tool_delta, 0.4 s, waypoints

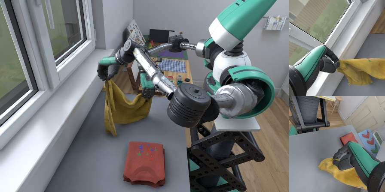R 53 605 907, -6 99 12, 43 13 -90, 0, tips 15 35 124, 21 49 125, 8 50 126, -12 47 122, -28 49 109. L -147 432 784, -23 97 2, 79 20 -57, 0, tips 15 -44 121, 16 -58 126, 5 -57 126, -12 -50 122, -28 -52 109. Base. Camera 783, 2 56 83, 100 -4 0

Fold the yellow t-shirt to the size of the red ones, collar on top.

R539450446511495472500t504533484i498481490m497489494r500501500l500500500 L490533479500500491500t504475487i504522491m500511495r500499500l500499500 B500500500
